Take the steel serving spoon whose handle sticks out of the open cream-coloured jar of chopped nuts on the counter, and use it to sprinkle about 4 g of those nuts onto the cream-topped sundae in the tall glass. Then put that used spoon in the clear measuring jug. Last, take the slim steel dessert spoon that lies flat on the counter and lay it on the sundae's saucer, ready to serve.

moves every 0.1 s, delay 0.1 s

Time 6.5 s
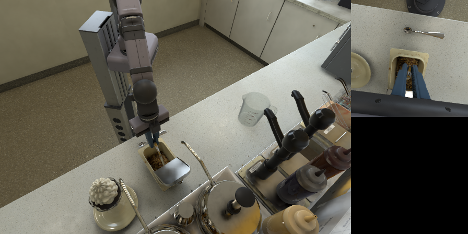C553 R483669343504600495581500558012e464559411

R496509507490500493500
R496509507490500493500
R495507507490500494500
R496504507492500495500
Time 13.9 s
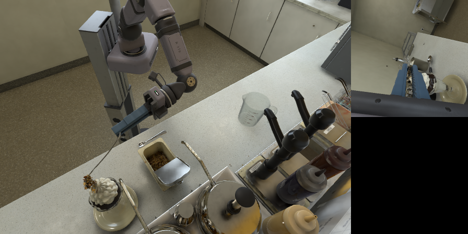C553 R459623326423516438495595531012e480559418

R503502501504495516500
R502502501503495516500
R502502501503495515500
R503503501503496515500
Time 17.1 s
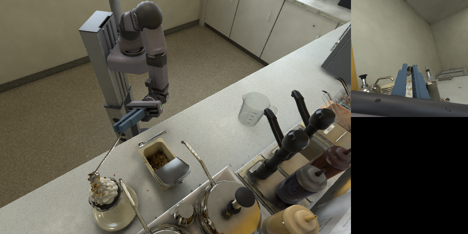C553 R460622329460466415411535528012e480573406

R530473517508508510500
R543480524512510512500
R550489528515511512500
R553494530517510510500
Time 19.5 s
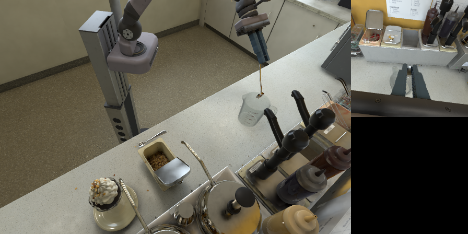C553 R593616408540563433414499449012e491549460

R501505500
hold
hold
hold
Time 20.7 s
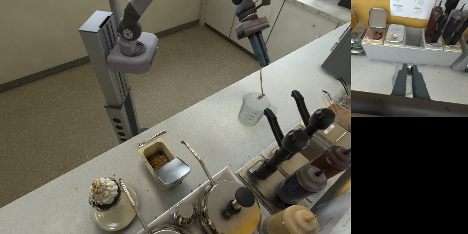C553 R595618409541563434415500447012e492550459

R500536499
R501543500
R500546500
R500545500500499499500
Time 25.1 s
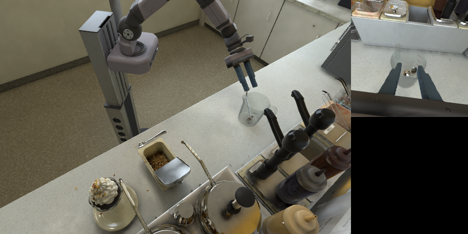C553 R592654412542563434415500447041e505561460

R467478507507510499500
R451489495512517499504
R443503484514522500500
R442514477513523501504
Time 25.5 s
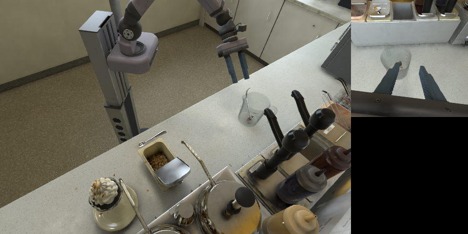C553 R576646413531570435407507463051e494551461

R443520475512524502500
R444521475512523502503
R444521475511523502500
R443521476510523502500
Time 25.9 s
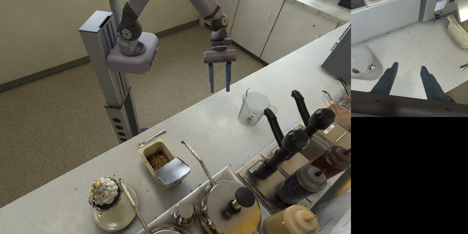C553 R552654401507582443400508498058e488548455

R444521477509523501500
R445520478508522501500
R444520478507522501500
R444520479507522501503
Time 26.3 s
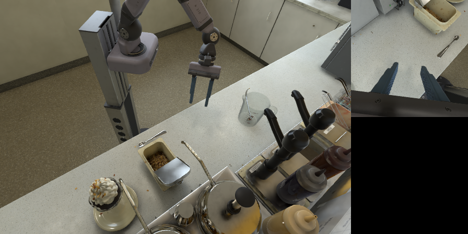C553 R528663390488589455405504532058e485548447

R445520480506522500500
R446519480505521499500
R446520481504521499500
R448521482503520499500
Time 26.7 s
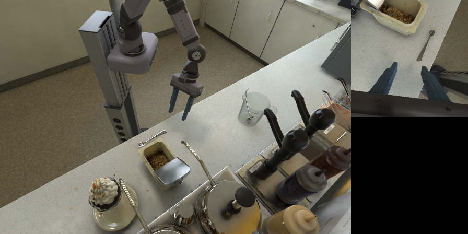C553 R504672380476592469421500561061e482549437

R453523483502518498500
R460524485501515498500
R472522490500510499500
R485518493500506499500
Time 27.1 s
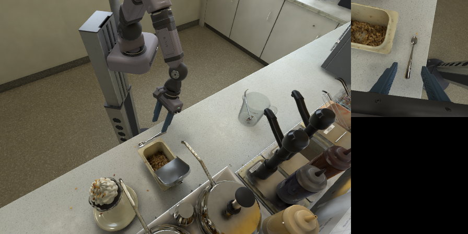C553 R485682373472594479439500579061e478553426

R494511497
hold
hold
hold
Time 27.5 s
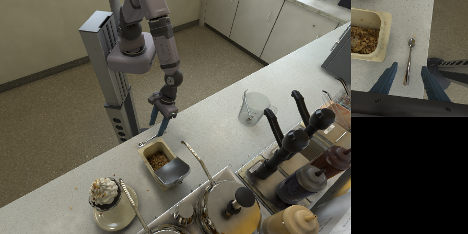C553 R482686372472594480442500581061e478555422

R501512500499500500469
R501525500499500500468
R500529500
R501524500500500500500
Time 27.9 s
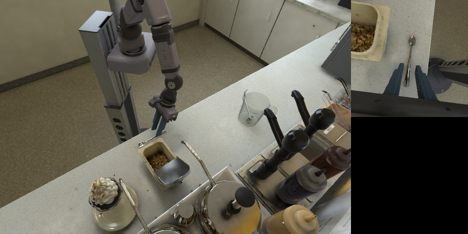C553 R482693372472594480442500581029e480558419

R500514500
hold
hold
hold
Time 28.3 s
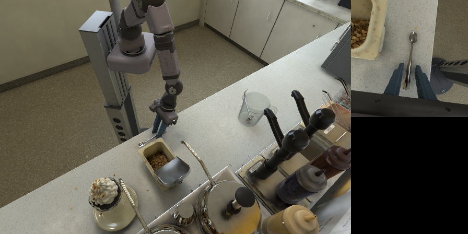C553 R483698372472594480442500581029e482563416

hold
R500501500
R500502500
R500504500
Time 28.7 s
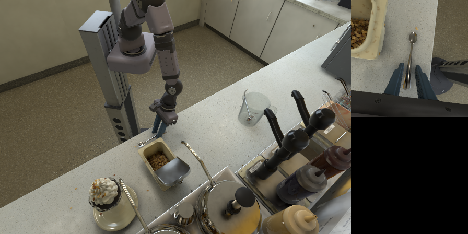C553 R482698372472594480442500581029e482563416

R500504500
R500504500
R500500500
hold
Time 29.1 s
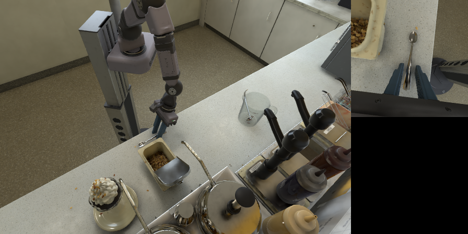C553 R482699372472594480442500581029e482563415

hold
hold
hold
hold
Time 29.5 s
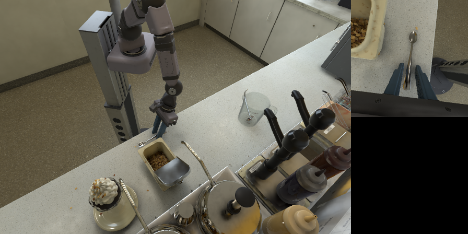C553 R482699372472594480442500581029e482563415

R500501500
R500502500500500500471
hold
hold
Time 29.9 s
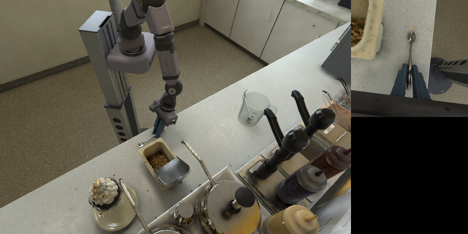C553 R482699373472594480442500581013e482563415

hold
hold
hold
hold
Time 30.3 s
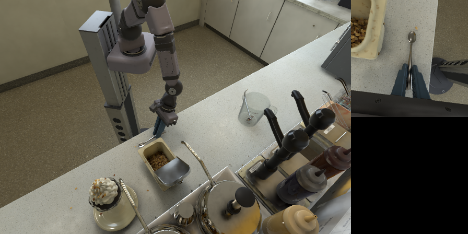C553 R482699372472594480442500581013e482563415

hold
hold
R500491499
R500480499
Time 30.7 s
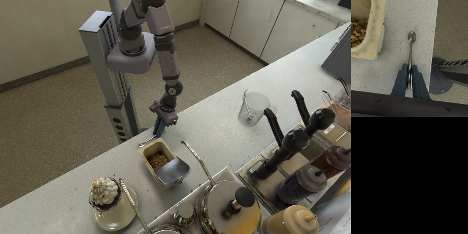C553 R482699372472594480442500581013e482563415

R499468499
R497462497500502500500
R490460486500505500500
R482463474499508499500
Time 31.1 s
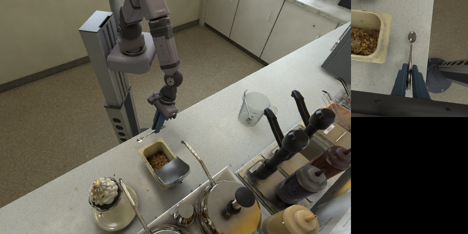C553 R482684371472594480444501583013e478556421

R476468463498511498500
R472474457496513497500
R471480452495513496500
R470486450494512496500
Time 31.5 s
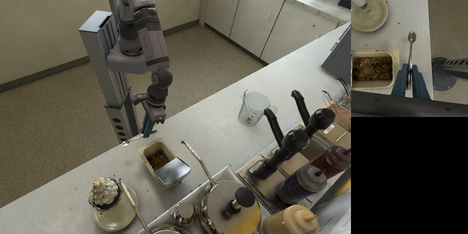C553 R471671353473595481459506591013e469553421

R471494448493511495500
R472501446492509495500
R475511447493504497500
R479521451494499500500
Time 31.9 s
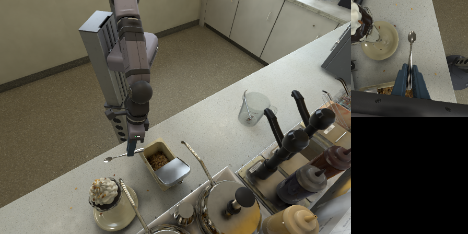C553 R460670330477595477474517595013e463559411

R487530458496496501500
R494533466498494502500
R500532475499495502500
R504529482499497501500
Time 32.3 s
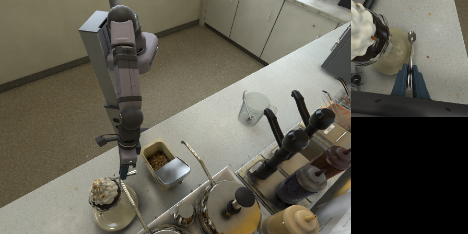C553 R455682313478593472468520593013e461573399

R504525489
R503520494499499500500
R502511497
R501504499
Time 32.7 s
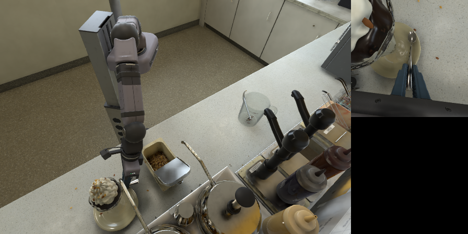C553 R456692309478593471467520592013e462584394

hold
hold
hold
R500501500
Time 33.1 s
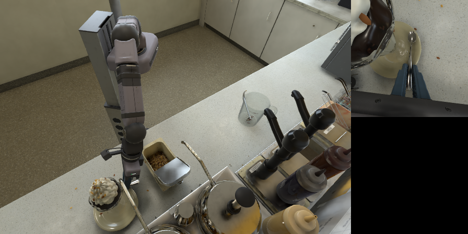C553 R457693309478593471466521592013e462585393

R500502500
R500504500
R500504500
R500504500
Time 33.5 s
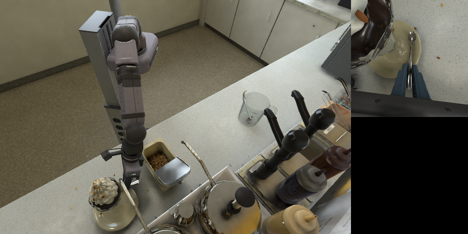C553 R457694309478593471466521592013e462585393

R500500500
hold
hold
hold
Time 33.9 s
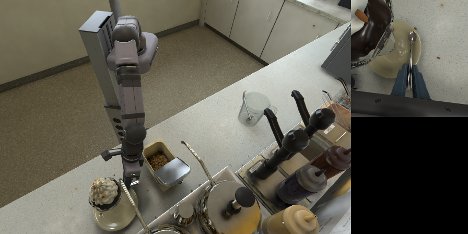C553 R457694309478593471466521592013e462585393

hold
hold
hold
R500500500500500500513
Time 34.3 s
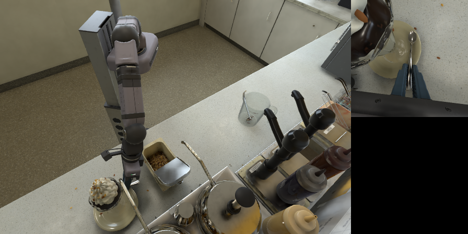C553 R457694309478593471466521592013e462585393

hold
hold
hold
hold
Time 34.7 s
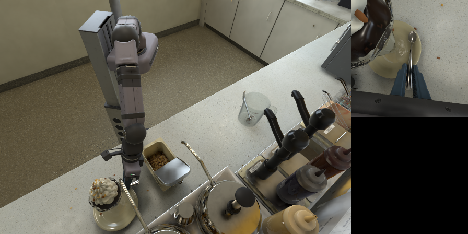C553 R457694309478593471466521592026e462585393

hold
R501495502
R503486505
R504476508
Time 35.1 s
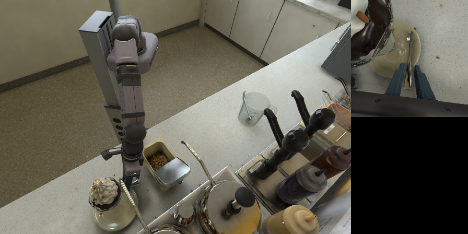C553 R457692309478593471466521592026e462584393

R505469513
R506465518
R505463522
R503466523
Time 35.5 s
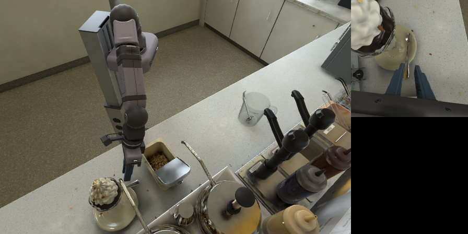C553 R459678316478593470466521592026e462573399

R502473519
R502484513
R501493506
hold
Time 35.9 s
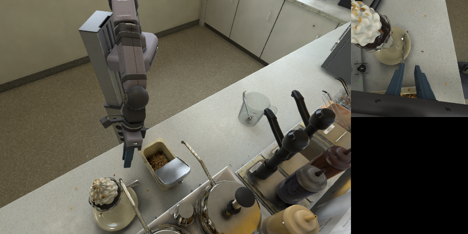C553 R460668323478593470466521592026e462562408

hold
hold
hold
hold
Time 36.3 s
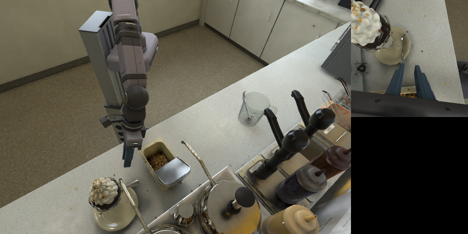C553 R459668323478593471466521592026e462562408

hold
hold
hold
hold
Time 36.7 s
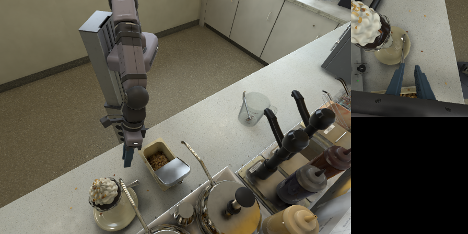C553 R459668323478593471466521592026e462562408

hold
hold
hold
hold
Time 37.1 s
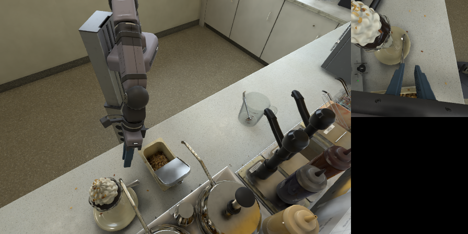C553 R459668323478593471466521592026e462562408

hold
hold
hold
hold
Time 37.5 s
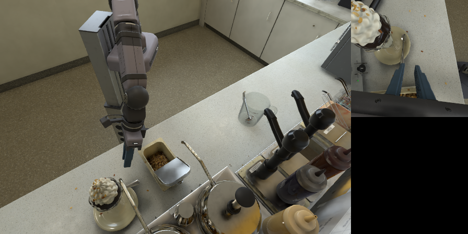C553 R459668323478593471466521592026e462562408

hold
hold
hold
hold
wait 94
done
